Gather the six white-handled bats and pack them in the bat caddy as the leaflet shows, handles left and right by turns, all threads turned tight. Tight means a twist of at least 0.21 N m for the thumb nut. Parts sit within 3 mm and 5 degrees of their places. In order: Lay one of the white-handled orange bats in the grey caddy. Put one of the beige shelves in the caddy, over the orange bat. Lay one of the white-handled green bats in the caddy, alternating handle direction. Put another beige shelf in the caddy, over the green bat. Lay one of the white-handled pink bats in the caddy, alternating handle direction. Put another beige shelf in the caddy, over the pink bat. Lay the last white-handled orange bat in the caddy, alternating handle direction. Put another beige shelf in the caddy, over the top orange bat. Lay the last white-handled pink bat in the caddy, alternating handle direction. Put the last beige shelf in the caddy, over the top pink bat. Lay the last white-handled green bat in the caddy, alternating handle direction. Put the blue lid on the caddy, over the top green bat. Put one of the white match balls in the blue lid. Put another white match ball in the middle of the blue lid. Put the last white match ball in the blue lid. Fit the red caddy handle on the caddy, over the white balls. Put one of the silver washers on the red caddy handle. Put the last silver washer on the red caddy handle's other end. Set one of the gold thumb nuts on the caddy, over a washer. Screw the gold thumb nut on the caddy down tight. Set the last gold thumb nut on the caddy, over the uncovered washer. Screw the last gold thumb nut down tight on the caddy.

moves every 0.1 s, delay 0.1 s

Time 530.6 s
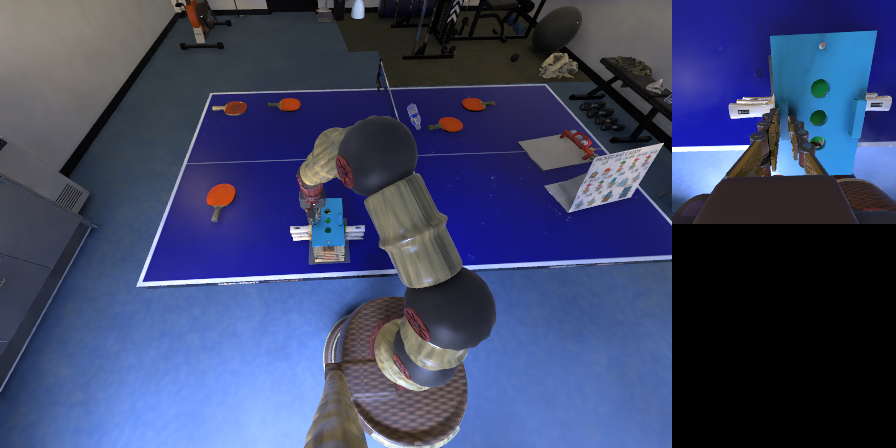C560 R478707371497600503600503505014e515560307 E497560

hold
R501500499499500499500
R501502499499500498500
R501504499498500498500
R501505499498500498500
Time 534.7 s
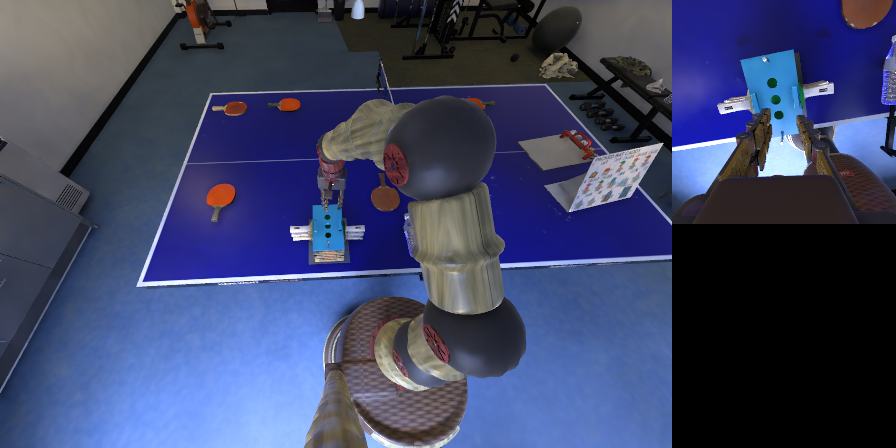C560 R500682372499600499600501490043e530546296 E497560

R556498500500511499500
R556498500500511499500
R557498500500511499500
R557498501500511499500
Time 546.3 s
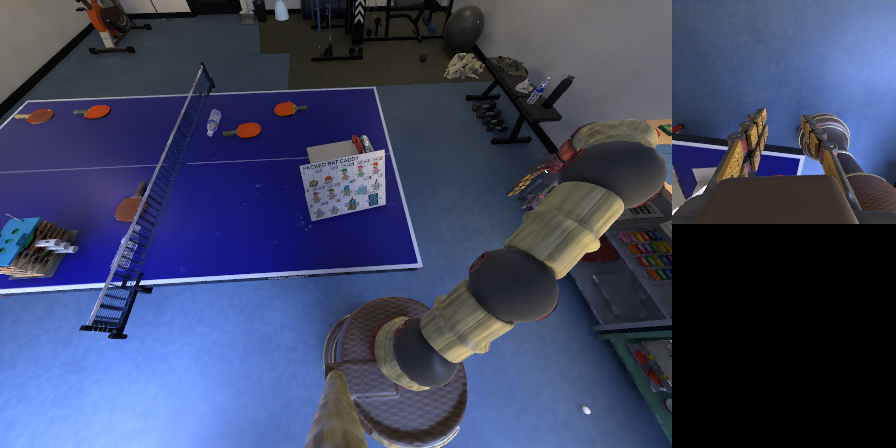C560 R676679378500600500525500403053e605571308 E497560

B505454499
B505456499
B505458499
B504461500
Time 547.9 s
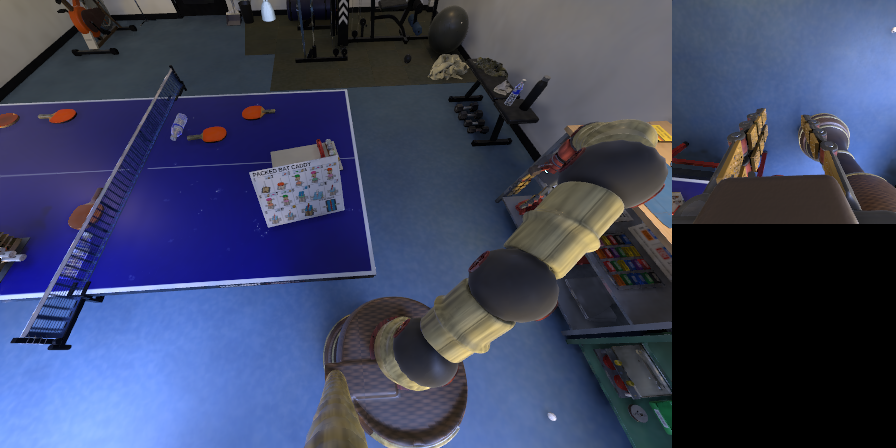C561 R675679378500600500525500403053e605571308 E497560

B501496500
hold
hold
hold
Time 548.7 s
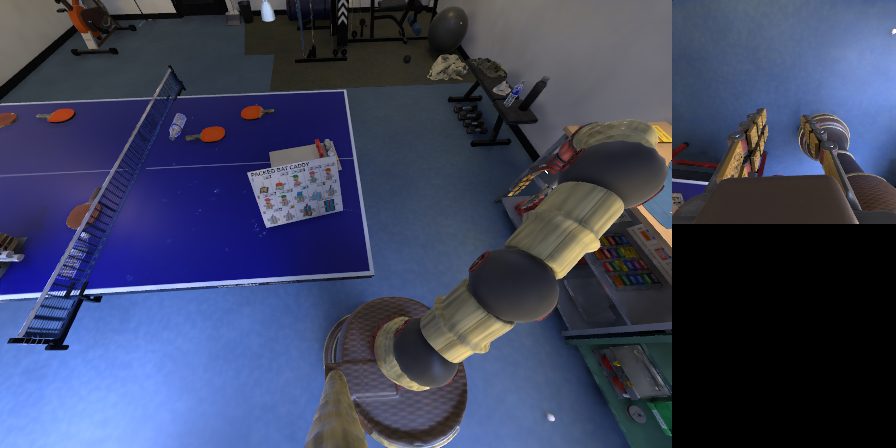C560 R676679378500600500525500403053e606571308 E497560

B500480533
B500473543
B500466552
B501461561
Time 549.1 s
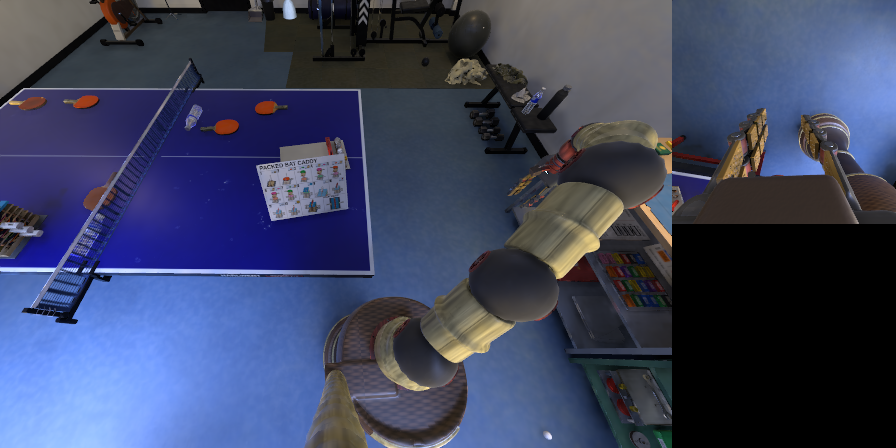C560 R677679379500600500525500403053e607571309 E497560

B502457568
B502454573
B502452577
B502451579
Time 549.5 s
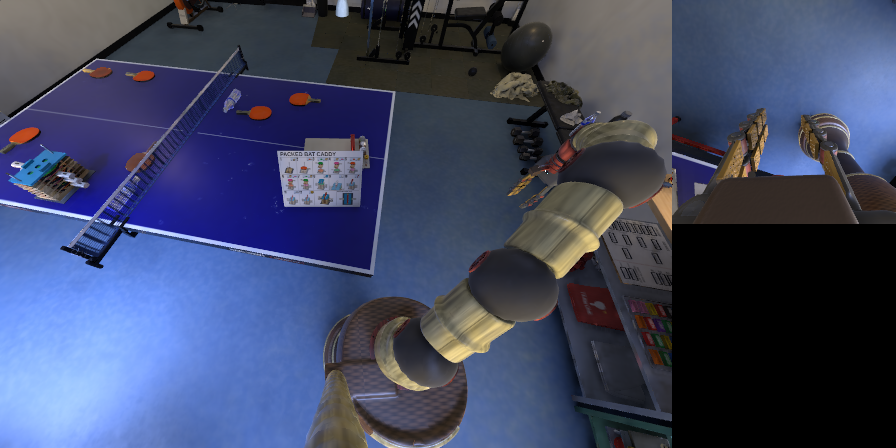C560 R676679379500600500525500403053e606571309 E497560

B502450579
B502451577
B502453574
B501457569
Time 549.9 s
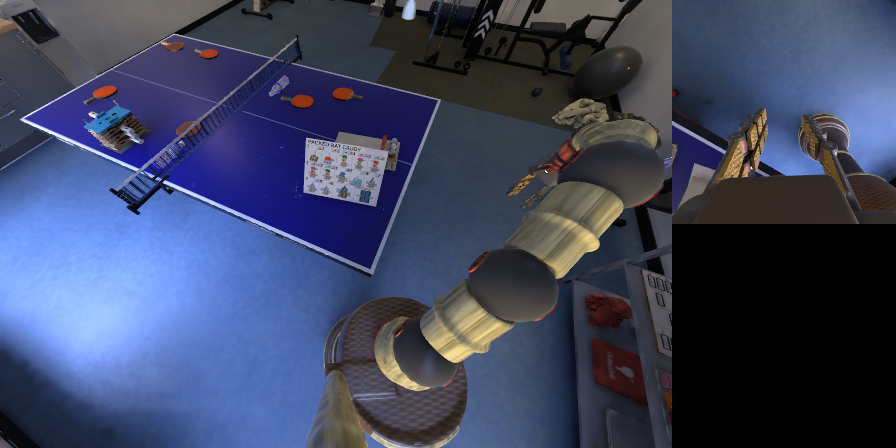C560 R676679379500600500525500403053e606571309 E497560

B501461562
B501466554
B501471545
B500478535
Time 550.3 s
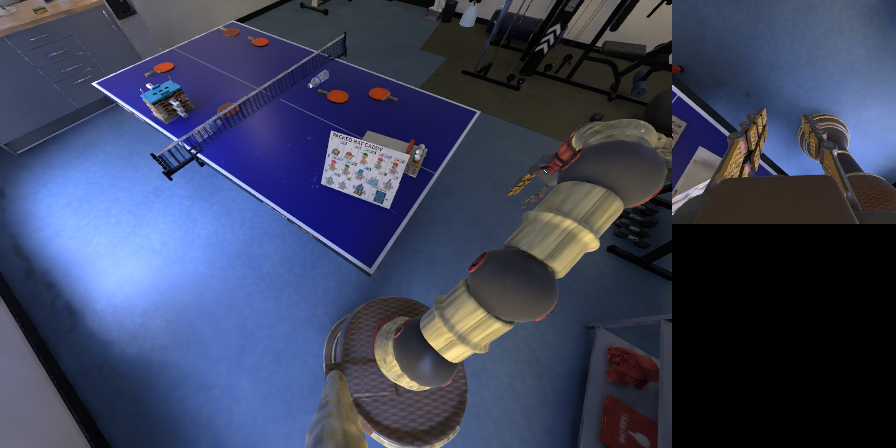C560 R675679379500600500525500403053e605571309 E497560

B500485523
B500492512
B500496505
B501493505
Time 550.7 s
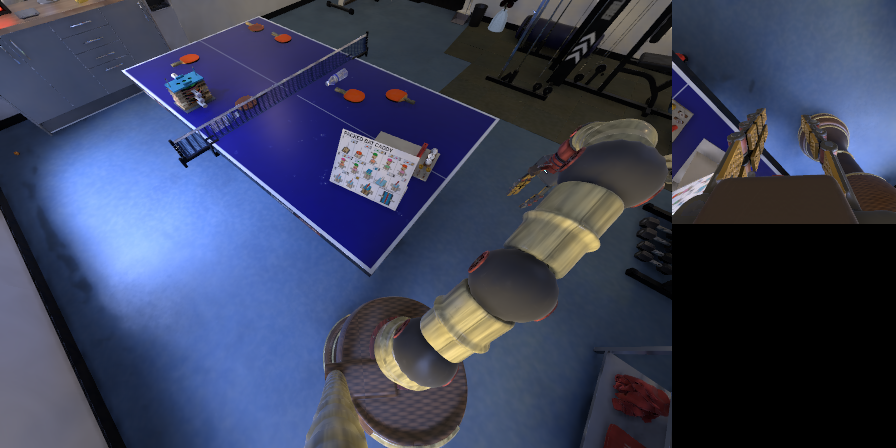C561 R675679378500600500525500403053e604571308 E497560

B503487510
B505479516
B506472521
B508466526
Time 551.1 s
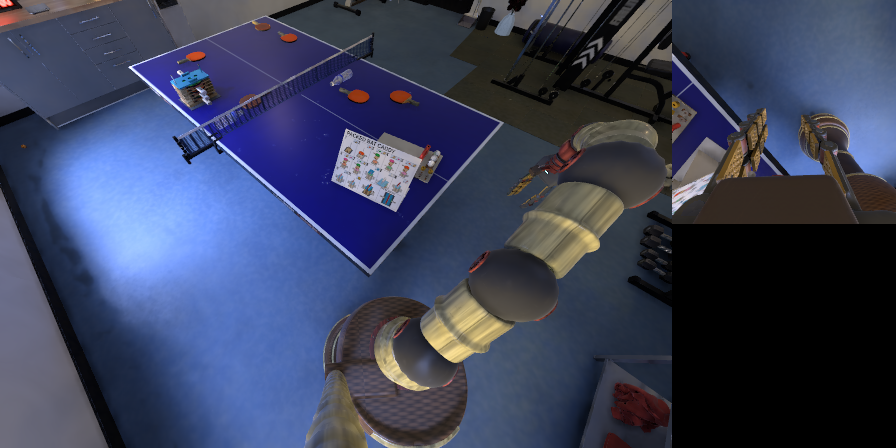C560 R677678379500600500525500403053e608571309 E497560

B509460530
B511454535
B512449539
B513445542
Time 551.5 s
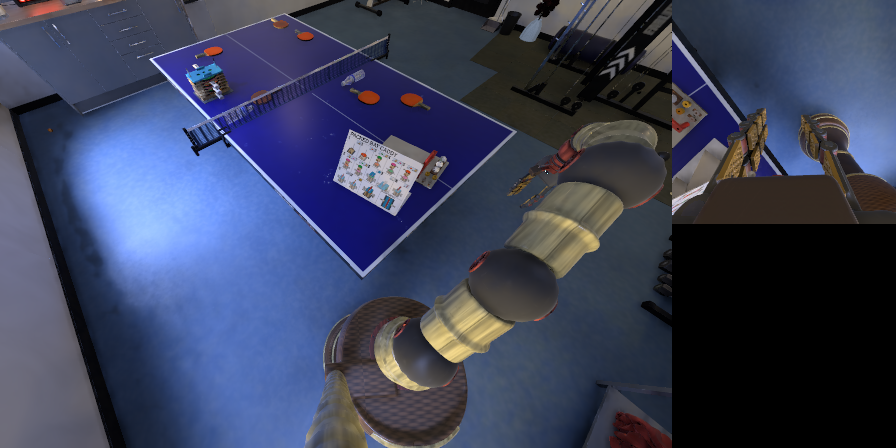C560 R677679379500600500525500403053e607571309 E497560

B515441545
B516437548
B516435550
B517433552
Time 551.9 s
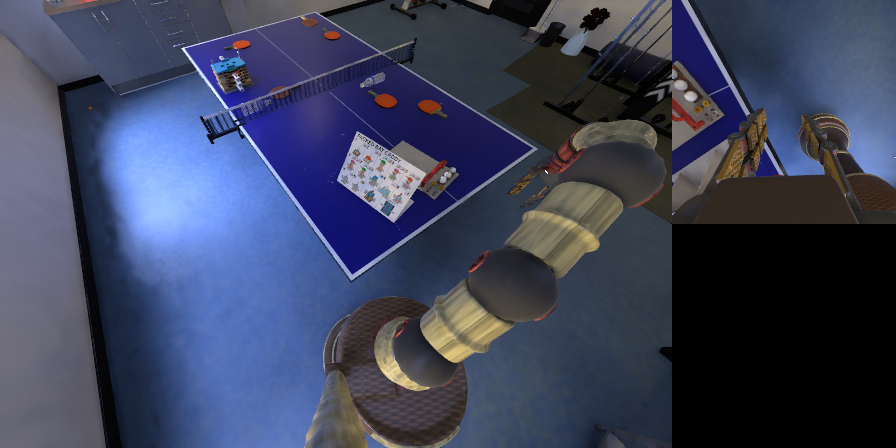C560 R676679379500600500525500403053e606571309 E497560

B517432552
B517432552
B517432552
B517433552
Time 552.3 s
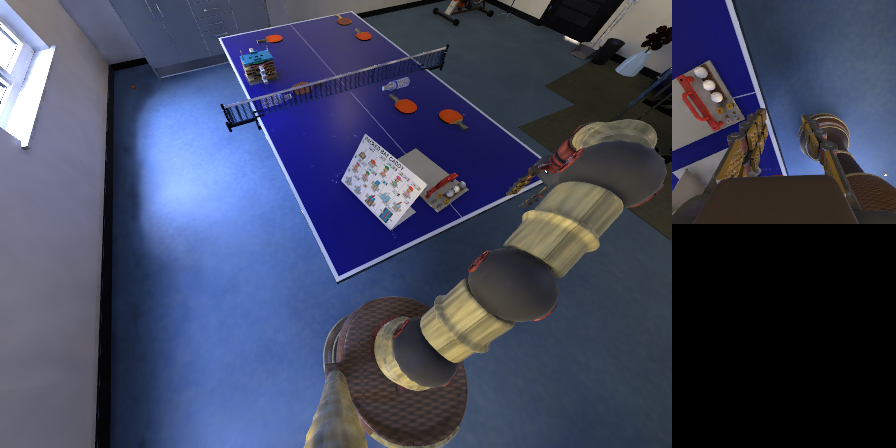C560 R676679379500600500525500403053e606571309 E497560

B517435550
B516438548
B514441545
B513445542
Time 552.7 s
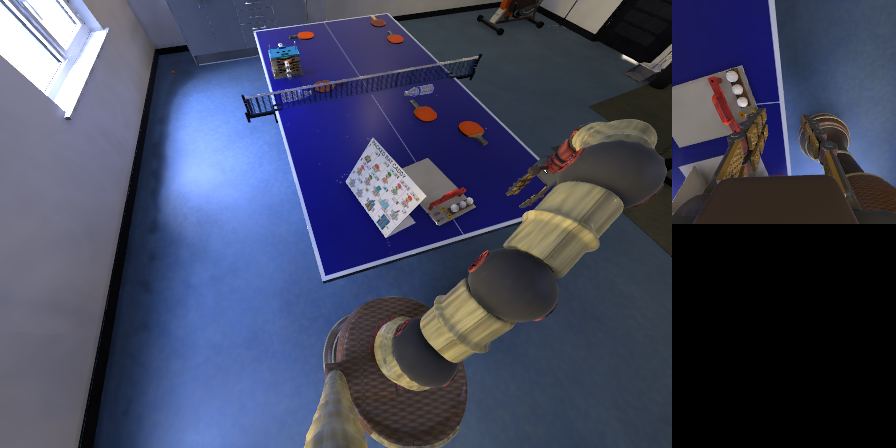C560 R675679379500600500525500403053e605571309 E497560

B512449539
B511454535
B510460530
B508466526
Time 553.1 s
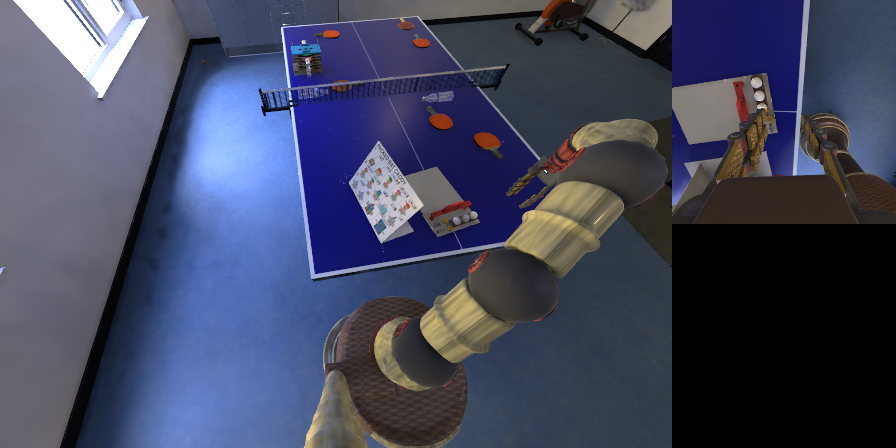C560 R675679379500600500525500403053e605571308 E497560

B506473521
B504479516
B503486511
B502493505
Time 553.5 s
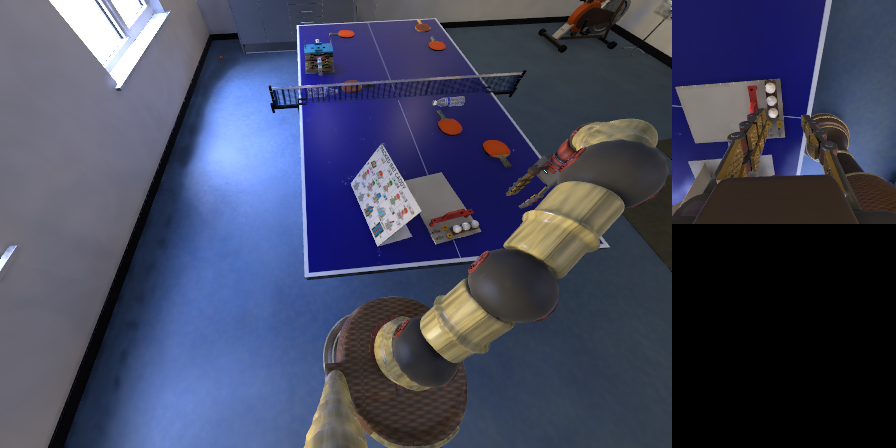C561 R675679378500600500525500403053e604571308 E497560

hold
hold
hold
hold
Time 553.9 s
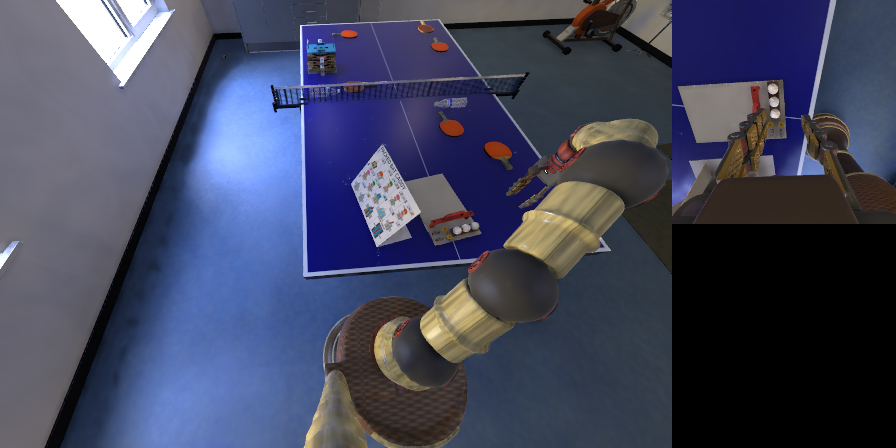C561 R675679378500600500525500403053e605571308 E497560

R500504501
R500511504
R499521508
R500529511500499500500
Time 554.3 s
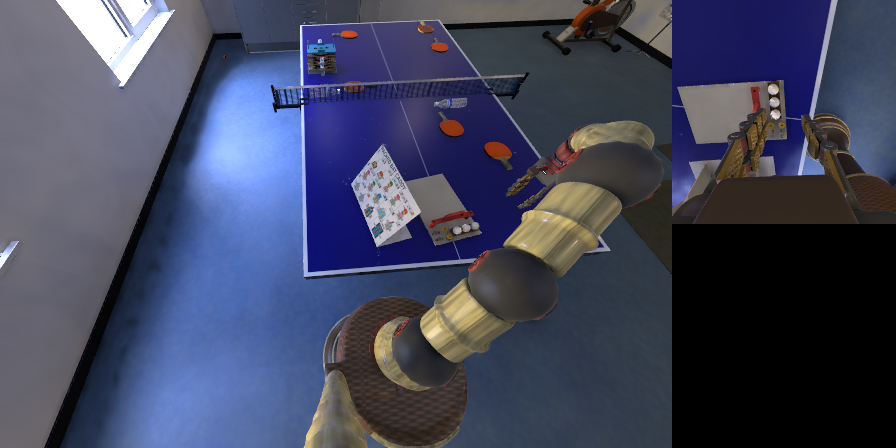C560 R676681380500600500524500403053e607573310 E497560

R500538513
R501544513
R500547511
R500547509501499499500
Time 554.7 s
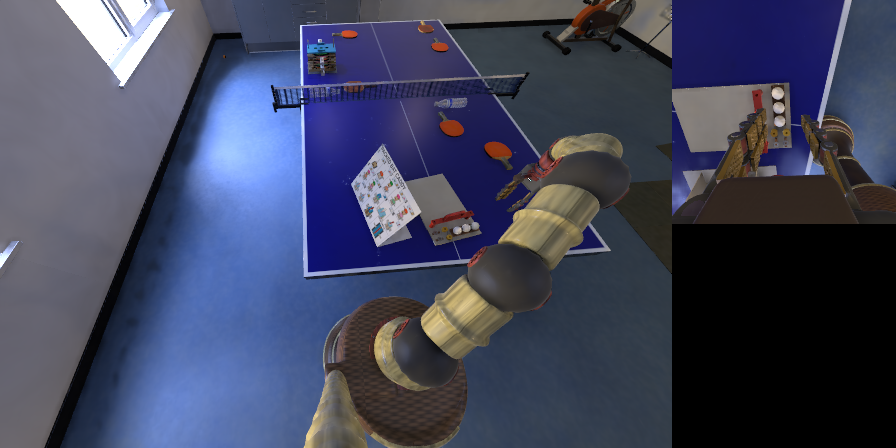C561 R677698385499600499525499403053e610584316 E497560

R499548506
R499548504
R499549502
R499548500
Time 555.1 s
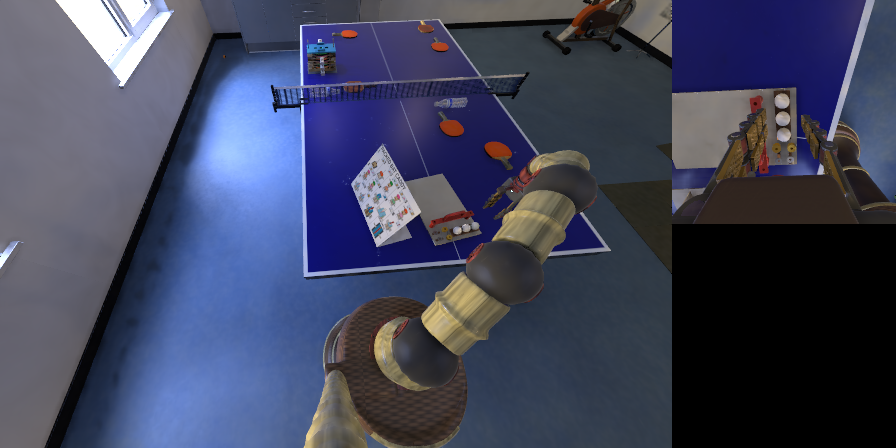C561 R677719388500600499526500403053e614598321 E497560

R499543499
R499536499
R499525499
R498515498
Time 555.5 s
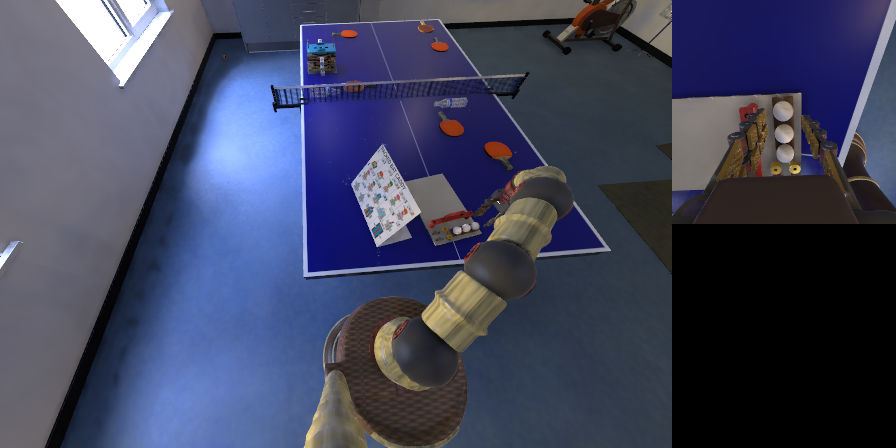C561 R677739389499600499526500403053e617611324 E497560

R499505498
hold
R499498499
hold
